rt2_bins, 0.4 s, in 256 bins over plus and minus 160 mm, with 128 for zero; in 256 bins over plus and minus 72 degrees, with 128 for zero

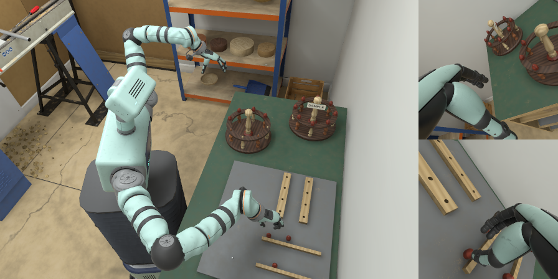R 553 -315 957, 0 0 -100, 99 -14 0, 28, tips 12 19 104, 20 60 105, 5 59 105. L 401 369 1147, 0 0 -100, -100 0 0, 81, tips 13 10 103, 18 -89 104, 3 -90 105. Base. Camera 396 -815 2014, -3 66 -75, 100 -4 -8

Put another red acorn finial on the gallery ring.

0 129 120 113 128 128 128 166 128 128 128 128 128 128 128 128 128 128 128 128 128 128 128 0 128 128 128 128 128 128 128 128 128 128 128 128
